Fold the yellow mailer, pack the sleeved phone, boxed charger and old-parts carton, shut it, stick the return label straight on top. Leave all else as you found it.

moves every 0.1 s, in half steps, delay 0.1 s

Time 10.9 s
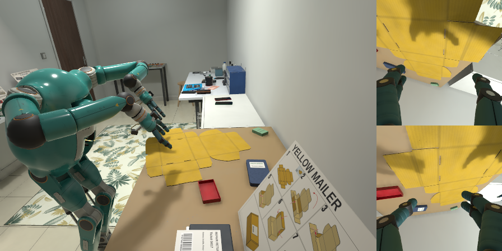C523 R472601454553580529476482595087t500447646i512551647m488551647e391554381 L458600525560580493487519597126t500575645i512426647m488426647e423548604

R500500500
hold
R518514498 L516514506t500492500i500508500m500508500
R548538497 L544538519t500488500i500512500m500512500
R569556496 L563558531t500489500i500511500m500511500
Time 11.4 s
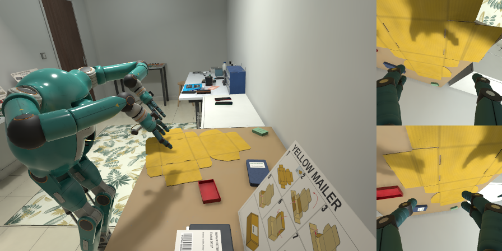C523 R473602453553580529476482595088t500447646i512551647m488551647e392555382 L459601525560580493487519597126t500574646i512428647m488428647e423548604

R573558495499500498500 L568562532t500491500i500511500m500511500
R572558494 L568560532t500493500i500511500m500511500
R574558492 L566558531t500494500i500504500m500504500
R572558494 L563558531501502497500t500494500i500504500m500504500
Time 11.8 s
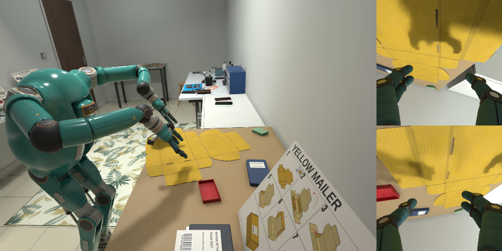C523 R489615452553580528476482595088t500447646i512551647m488551647e399563390 L473614531560580493486519597100t500560646i512443647m488443647e421555607

R565554493 L558556527t500501500
R552550495 L549552523t500492501i500511500m500511500
R538542497 L534544519t500498500i500502500m500502500
R525540498 L520542516500500500500t500498500i500501500m500501500
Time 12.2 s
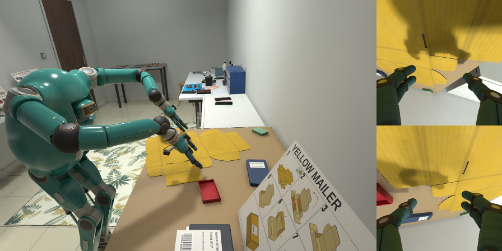C523 R502626451553580529476482595088t500447646i512551647m488551647e406570400 L485625537560580493487519597093t500557646i512446647m488446647e420561607

R512542500 L509544511t500500499i500497500m500497500
R503534498 L502536506t500500499
R499518498 L501516502
R499516498
